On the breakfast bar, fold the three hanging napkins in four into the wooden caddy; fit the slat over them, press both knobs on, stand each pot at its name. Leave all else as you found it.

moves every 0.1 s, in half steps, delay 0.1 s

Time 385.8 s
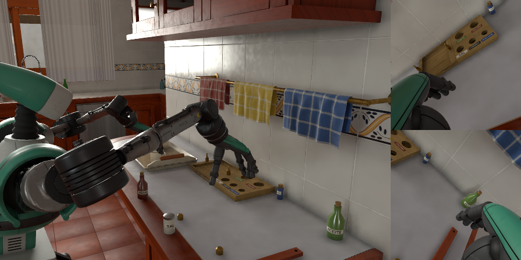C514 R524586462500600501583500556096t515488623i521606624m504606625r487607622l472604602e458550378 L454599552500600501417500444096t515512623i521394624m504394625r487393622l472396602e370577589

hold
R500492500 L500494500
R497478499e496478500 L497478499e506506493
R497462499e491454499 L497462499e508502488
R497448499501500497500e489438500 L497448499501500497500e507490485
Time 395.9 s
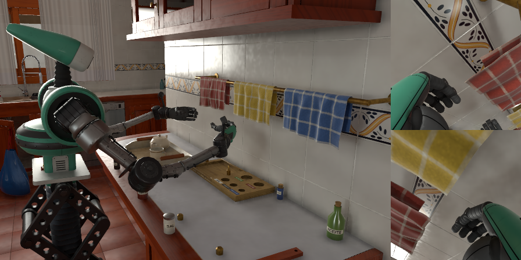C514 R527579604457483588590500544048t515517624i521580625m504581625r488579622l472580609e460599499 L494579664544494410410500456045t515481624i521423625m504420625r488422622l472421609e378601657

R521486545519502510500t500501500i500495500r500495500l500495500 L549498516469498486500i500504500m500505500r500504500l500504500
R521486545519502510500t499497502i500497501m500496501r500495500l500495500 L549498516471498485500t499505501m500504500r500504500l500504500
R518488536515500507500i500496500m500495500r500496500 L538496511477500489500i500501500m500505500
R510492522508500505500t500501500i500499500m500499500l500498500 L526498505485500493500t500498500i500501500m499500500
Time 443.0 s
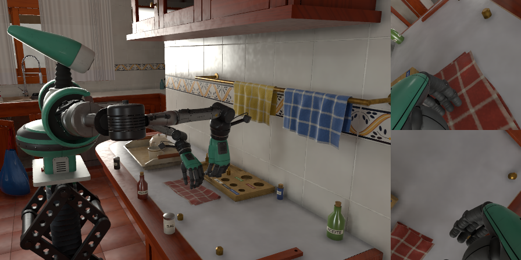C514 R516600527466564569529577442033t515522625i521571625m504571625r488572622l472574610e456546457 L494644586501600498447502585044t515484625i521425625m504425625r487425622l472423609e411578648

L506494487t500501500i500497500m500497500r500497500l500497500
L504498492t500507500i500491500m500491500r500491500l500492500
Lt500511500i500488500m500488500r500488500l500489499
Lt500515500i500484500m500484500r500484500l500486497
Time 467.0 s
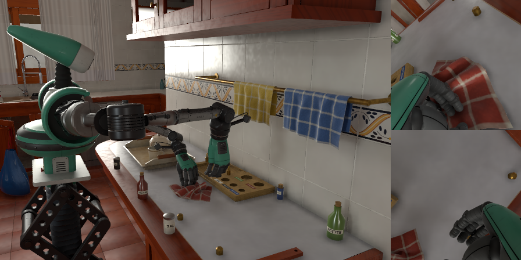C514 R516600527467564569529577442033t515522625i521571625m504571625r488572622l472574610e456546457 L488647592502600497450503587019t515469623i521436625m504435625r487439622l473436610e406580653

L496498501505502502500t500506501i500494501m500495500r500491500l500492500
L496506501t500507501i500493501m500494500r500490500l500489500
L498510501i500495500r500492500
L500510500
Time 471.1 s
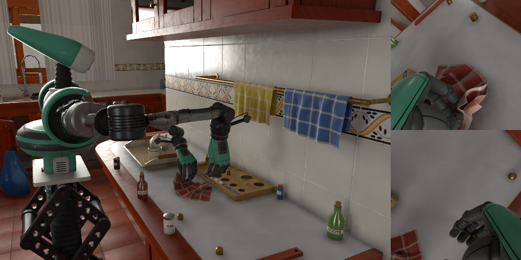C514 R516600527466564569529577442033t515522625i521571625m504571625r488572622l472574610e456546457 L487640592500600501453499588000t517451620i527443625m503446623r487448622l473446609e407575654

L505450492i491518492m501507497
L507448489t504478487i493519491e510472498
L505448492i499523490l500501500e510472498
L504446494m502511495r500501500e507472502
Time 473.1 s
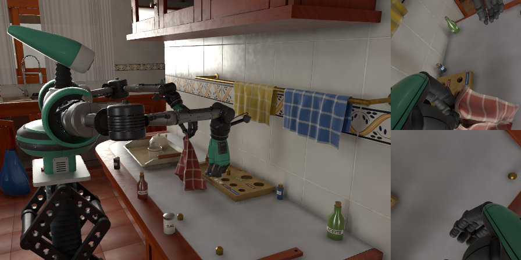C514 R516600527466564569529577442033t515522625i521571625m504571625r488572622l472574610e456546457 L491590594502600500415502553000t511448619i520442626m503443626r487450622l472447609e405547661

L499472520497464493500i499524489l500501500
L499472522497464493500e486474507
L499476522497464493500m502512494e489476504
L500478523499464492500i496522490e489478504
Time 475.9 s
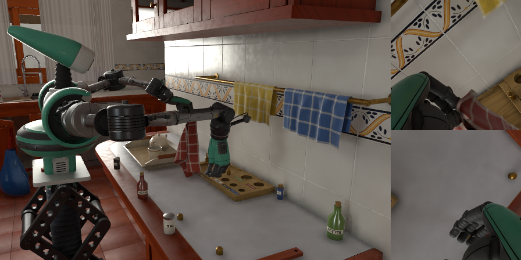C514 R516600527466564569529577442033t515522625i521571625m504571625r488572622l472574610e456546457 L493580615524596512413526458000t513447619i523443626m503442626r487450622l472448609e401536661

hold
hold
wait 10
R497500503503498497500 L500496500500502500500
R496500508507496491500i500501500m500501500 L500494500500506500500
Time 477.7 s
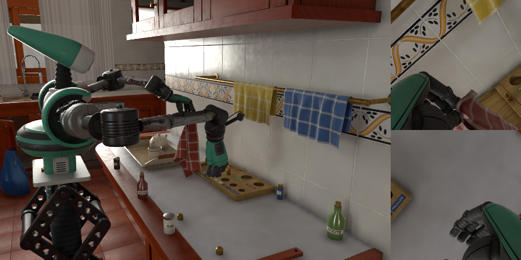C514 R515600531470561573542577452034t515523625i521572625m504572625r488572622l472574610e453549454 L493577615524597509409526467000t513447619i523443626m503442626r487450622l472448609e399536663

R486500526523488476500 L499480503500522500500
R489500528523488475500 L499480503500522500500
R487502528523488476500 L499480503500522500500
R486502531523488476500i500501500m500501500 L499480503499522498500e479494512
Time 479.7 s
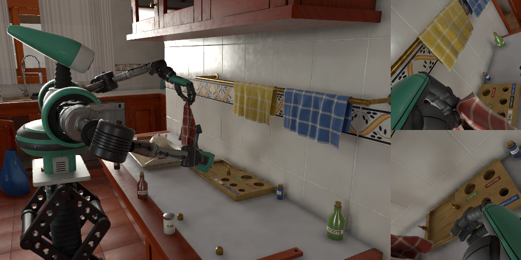C514 R503602564468520593591533524037t515521625i521573625m504573626r488574622l472575610e448557450 L492559616524597490412526540000t512447619i522443626m503442626r487450622l472448609e388539671

R500500500e496510500 Li498524489
Re496512500
hold
R500496500e496508500
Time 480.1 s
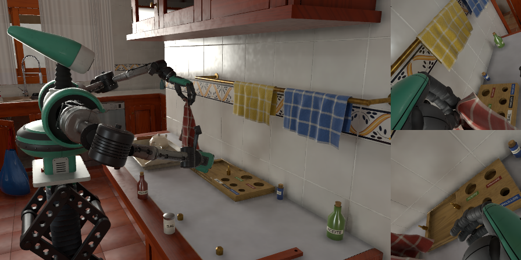C514 R503603564468520593591533524037t515521625i521574625m504573626r488574622l472575610e448560449 L492559616524597490412526540000t512447619i523443626m503442626r487450622l472448609e388539671

Re493510498 Lt507477486
hold
Re496514501
hold
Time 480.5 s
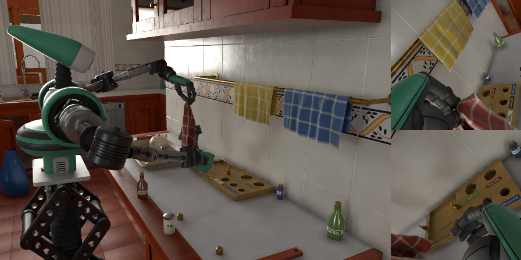C514 R503602564468520593591533524037t515521625i521574625m504574626r488574622l472575610e447561449 L492559616524597490412526540000t512447619i523443626m503442626r487450622l472448609e388539671

Re492516496
hold
R498502501e493518498
R501496502502500499500e493520498
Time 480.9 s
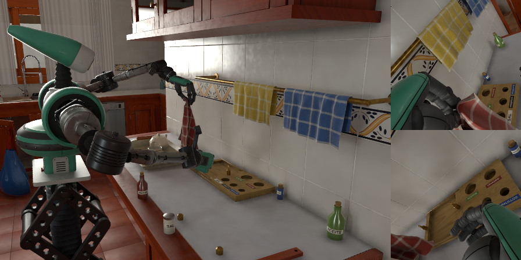C514 R503603564468520593591533524037t515521625i521574625m504574626r488574622l472575610e446564449 L492559616524597490412526540000t512447619i523443626m503442626r487450622l472448609e388539671

Re490522497
Re491522499
Re492524501
R499500503t500499500e490530502
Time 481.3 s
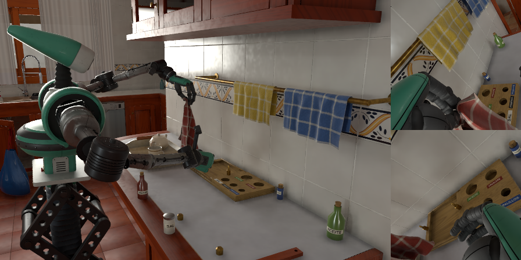C514 R503602564468519593591533524037t515521625i521574625m504574626r488574622l472575610e444568449 L492559616524597490412526540000t512447619i523443626m503442626r487450622l472448609e388539671

R495504515507496495500e484560508 L498496501500508500500
R492510531517492487500e480598527 L498486501500518500500
R490516542523488481500e474620546 L499482503500526500500
R488518549525486480500r500501500l500501500e473620559 L500480504500528500500
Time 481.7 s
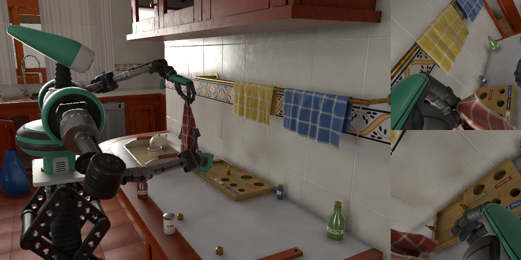C514 R502604568466514593592526530038t515520624i521574625m504574626r488574622l472575610e441581451 L492557616523597488416526547000t512447619i523443626m503442626r487450622l472448609e389540671

R489516551525486480500 L500480504500528500500
R487520552526488479500 L499482503500528500500
R490514542523490483500 L499482503500524500500
R492510531515492490500 L500488500498518501500
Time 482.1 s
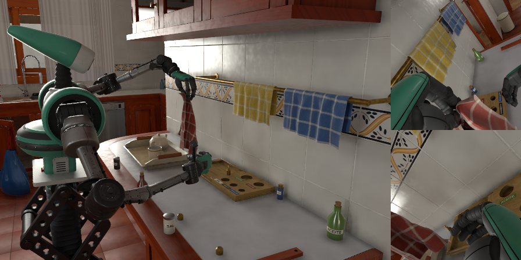C514 R500607578458503591591505542038t515520624i521574625m504574626r488575622l472576610e436604465 L492553617520597484427526563000t512447619i523443626m503442626r487450622l472448609e392542669

R496504517508496493500 L500494500498510501500
hold
hold
hold
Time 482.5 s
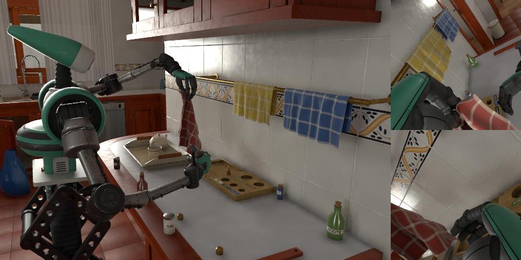C514 R499608581456500590590499544038t515520624i521574625m504574626r488575622l472576610e434611473 L492552617519597482431526567000t512447619i523443626m503442626r487450622l472448609e394542668

hold
hold
hold
hold
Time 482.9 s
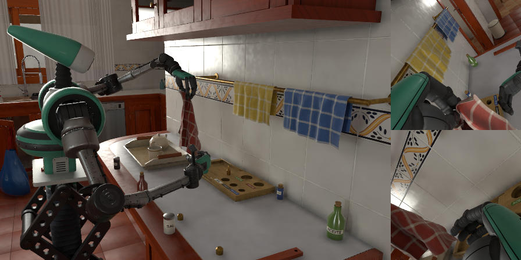C514 R499608581456500590590499544038t515520624i521574625m504574626r488575622l472576610e434611473 L492552617519597482431526567000t512447619i523443626m503442626r487450622l472448609e394542668

hold
hold
hold
hold
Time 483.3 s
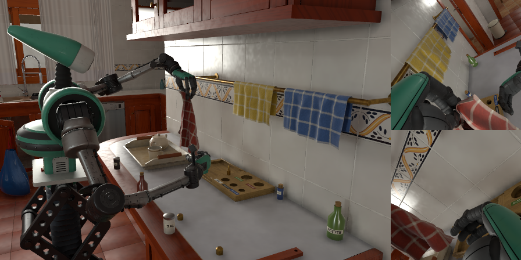C514 R499608581456500590590499544038t515520624i521574625m504574626r488575622l472576610e434611473 L492552617519597482431526567000t512447619i523443626m503442626r487450622l472448609e394542668

hold
hold
hold
hold
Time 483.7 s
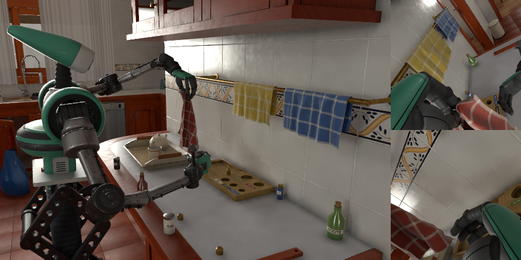C514 R499608581456500590590499544038t515520624i521574625m504574626r488575622l472576610e434611473 L492552617519597482431526567000t512447619i523443626m503442626r487450622l472448609e394542668

hold
hold
hold
hold
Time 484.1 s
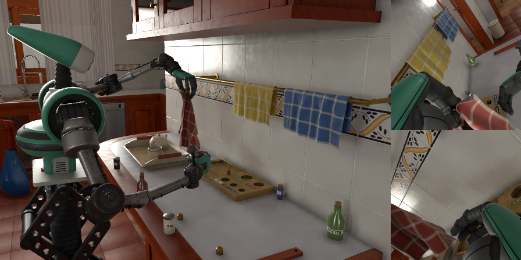C514 R499608581456500590590499544038t515520624i521574625m504574626r488575622l472576610e434611473 L492552617519597482431526567000t512447619i523443626m503442626r487450622l472448609e394542668

hold
hold
hold
R492498501500506500500
R482496504500512500500t500501500i500499500m500499500r500499500l501499500
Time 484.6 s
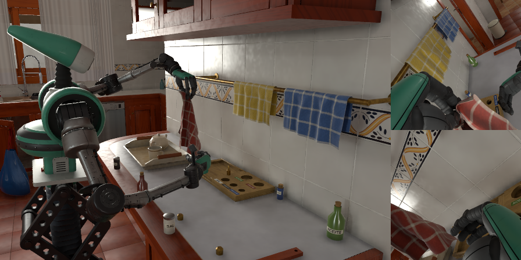C514 R499608581456500590590499544038t515520624i521574625m504574626r488575622l472576610e434611473 L492552617519597482431526567000t512447619i523443626m503442626r487450622l472448609e394542668

R467494508500524500500
R453490511500532500500t500502500i500498500m500498500r500498500l500498500
R448488515500536500500t500505500
R451486518502534499500t500502500i500498500r500498500
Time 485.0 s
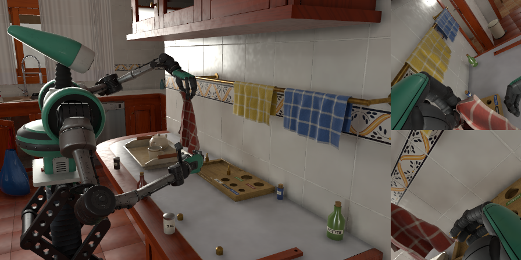C514 R492607583474501596596500526035t515522625i521572625m504572625r488573622l472575610e428610467 L492552617519597482431526567000t512447619i523443626m503442626r487450622l472448609e394542668

R459486517502530499500t500504499m500498499l500499500e556430460 L500498500
R467490514502526499500t500499500i500498500m500498500r500498500l500498500e549452482
R472494517500524500500t500499500i500499500e525486504
R473496519500518500500t500500501i500498500m500499500r500498500l500498500
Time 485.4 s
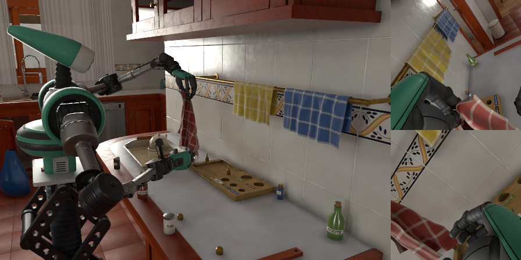C514 R485605587494500600600499506030t515525624i521570625m504570625r488571622l472573610e436598459 L492552617519597482431526567000t512447619i523443626m503442626r487450622l472448609e394542668

R478494521500512500500t500504500
R482498521498508501500t500501500i500499500
R489498523
R494500524
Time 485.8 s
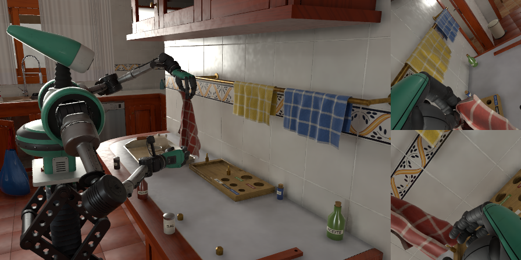C514 R481604591503501600600500497028t515526624i521569625m504569625r488570622l472572610e437600462 L491552617519597482431526567000t512447619i523443626m503442626r487450622l472448609e394542668

R500500523502500499500
R505498524
R505498524500500500500
R505498524
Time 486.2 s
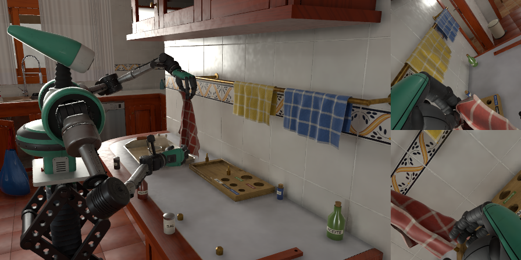C514 R481604596503500600600499497029t515525624i521569625m504569625r488569622l472572610e438604467 L491552617519597482431526567000t512447619i523443626m503442626r487450622l472448609e394542668

R505500524 L500500500
R504500522
R501500521
R501500521
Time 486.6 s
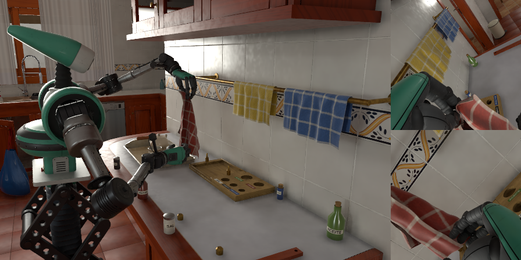C514 R482604601503500600600499497029t515525624i521569625m504569625r488569622l472572610e440606472 L492552617519597482431526567000t512447619i523443626m503442626r487450622l472448609e394542668

R501500521
R501498519
R500500513
R501500508
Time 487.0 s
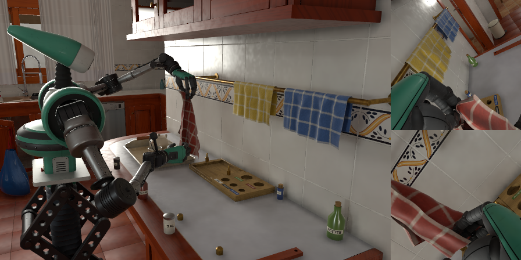C514 R482604605503500600600500497029t515525624i521569625m504569625r488569622l472572610e441608476 L492552617519597482431526567000t512447619i523443626m503442626r487450622l472448609e394542668

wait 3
Rt500501500r500498500l500499500
Rt500505500i500496500m500496500r500495500l500495500
Rr500495500
Rt500505500i500495500m500496500r500495500l501494500
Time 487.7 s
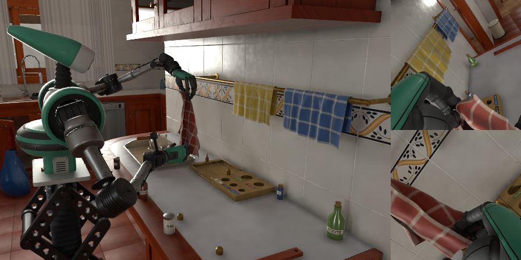C514 R482604606503500600600500497027t515526624i521568625m504569625r488567622l472570610e441609477 L492552617519597482431526567000t512447619i523443626m503442626r487450622l472448609e394542668

Rt500505500i500495500m500496500r500495500l501494500
Rt500504500i500495500m500496500r500495500l500494500
Rt500504500i500495500m500496500r500494500l500494500
Rt500505500i500495500m500495500r500494500l500494500
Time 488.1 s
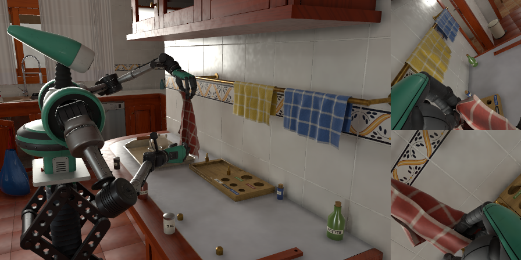C514 R482604606503500600600500497014t515532625i521561625m504563625r488561622l473562610e441609477 L492552617519597482431526567000t512447619i523443626m503442626r487450622l472448609e394542668

Rt500505500i500495500m500496500r500494500l500494500
Rt500505500i500495500m500495500r500494500l500494500
Rt500505500i500495500m500495500r500494500l500494500
Rt500505500i500495500m500495500r500494500l500494499
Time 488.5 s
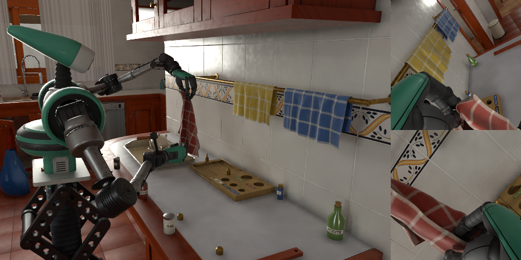C514 R482604606503500600600500497003t515538625i521555626m504558625r488554622l472555610e441609477 L492552617519597482431526567000t512447619i523443626m503442626r487450622l472448609e394542668

Rt500506500i500494499m500495500r500495499
Rt500507499i500493498m500495500
Rt500507499m500495500
Rt500503499i500497499m500495500
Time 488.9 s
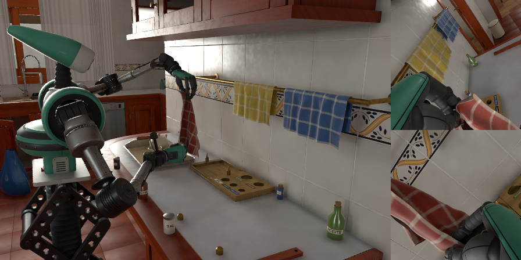C514 R482604606503500600600500497000t515540626i521553626m504552626r488547621l472549609e441609477 L492552617519597482431526567000t512447619i523443626m503442626r487450622l472448609e394542668

Rt501515495i499491497m500497498
Rt503530487i498484493m501494495
Rt505542477i497477489m501490493
Rt506541477i496477489
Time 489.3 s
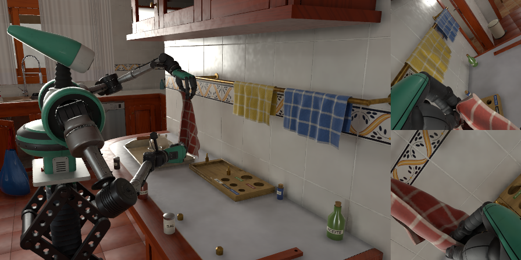C514 R482604606503500600600500497000t515543625i523551626m504551625r488547621l472549609e441609477 L492552617519597482431526567000t512447619i523443626m503442626r487450622l472448609e394542668

hold
Rt506538478
hold
hold
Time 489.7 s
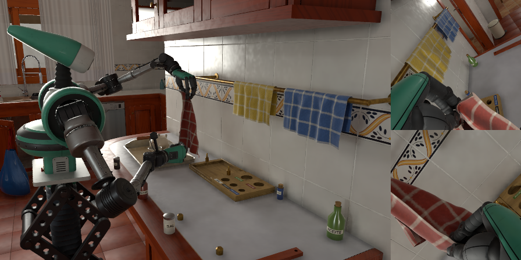C514 R482604606503500600600500497000t514545624i522551626m504551625r488547621l472549609e441609477 L492552617519597482431526567000t512447619i523443626m503442626r487450622l472448609e394542668

hold
hold
hold
hold
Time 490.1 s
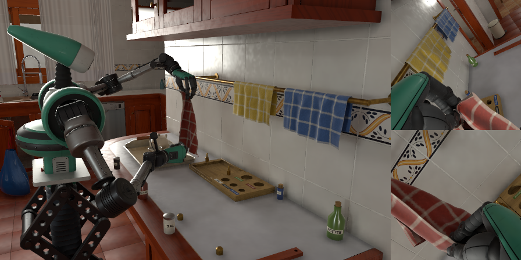C514 R482604606503500600600500497000t514545624i522551626m504551625r488547621l472549609e441609477 L492552617519597482431526567000t512447619i523443626m503442626r487450622l472448609e394542668

hold
hold
hold
hold
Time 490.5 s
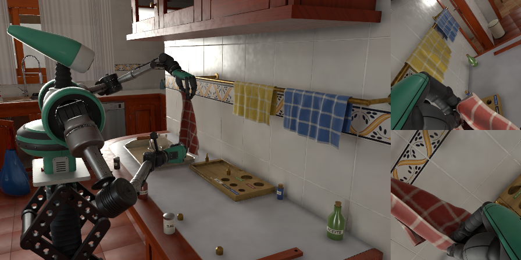C514 R482604606503500600600500497000t514545624i522551626m504551625r488547621l472549609e441609477 L492552617519597482431526567000t512447619i523443626m503442626r487450622l472448609e394542668

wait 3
R502498499503494501500
R507500497504486500500
R516500492507476502500
R521500488509468501500 L500500500
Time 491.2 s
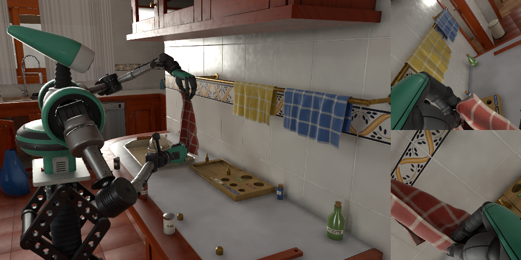C514 R483604606496498600600500504000t514545624i522551626m504551625r488547621l472549609e441608476 L491552617519597482431526567000t512447619i523443626m503442626r487450622l472448609e394542668

R524498485507464502500
R524500485504466500500
R523498483503470501500 L499502503
R521500482500472500500
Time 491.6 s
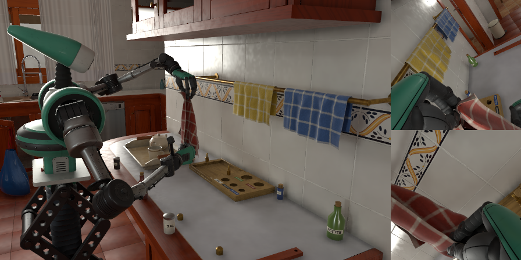C514 R487603603472493596596500528000t514546624i522552626m504551625r488547621l472549609e439609475 L492552617519597482431526567000t512447619i523443626m503442626r487450622l472448609e394542668

R521496482497474499500 L499502503
R520494480497476497500 L499502503
R519492478495480498500 L499502503
R519490476492482496500 L497502503
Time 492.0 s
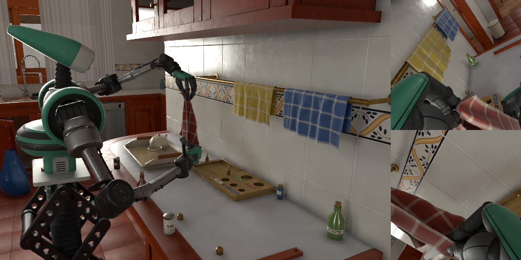C514 R491603598455495589589499545000t514546624i522552626m504551625r488547621l472549609e440610477 L491553618519597482431526567000t512447619i523443626m503442626r487450622l472448609e394543668

R518488474490486495500 L495502504
R517484470487488494500 L494506507
R517474466482492492500 L492510514
R520462463478496491500 L490514519
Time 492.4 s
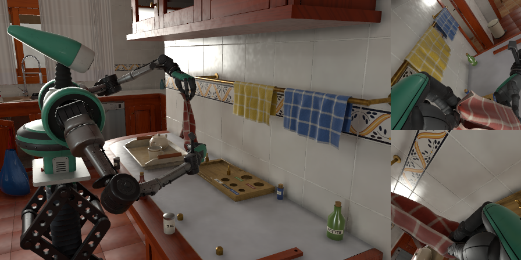C514 R494600592447504585585501553000t514547624i522552626m504551625r488547621l472549609e445604474 L490554619519597482431526567000t512447619i523443626m503442626r487450622l472448609e393543669

R521450460472500489500e538412447 L487516522
R521442458472502489500i496476488e534404449 L484520525e477504513
R518438461472504487500e525410459 L484522525e477504513
R515438467474504486500e517424470 L484520521
